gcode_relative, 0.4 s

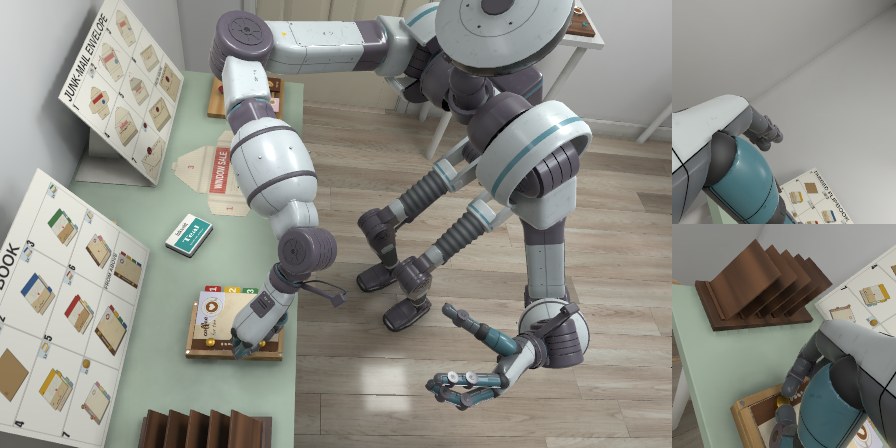R 753 197 832, 1 -1 -100, 99 16 1, 3, tips 24 40 133, 27 71 136, 9 55 90. L 515 418 1033, 65 -76 8, -75 -65 -13, 119, tips 21 13 152, 30 -130 154, 6 -130 154. Base. Camera 928 509 1773, -41 -42 -81, -84 52 15

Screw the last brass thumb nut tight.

T1 G91 G1 X0.0 Y0.0 Z0.0 A0.0 B0.0 C0.0 S9.2
T1 M100 (thumb) -3.2 -7.8 1.1
T1 M100 (index) -0.1 9.4 2.1
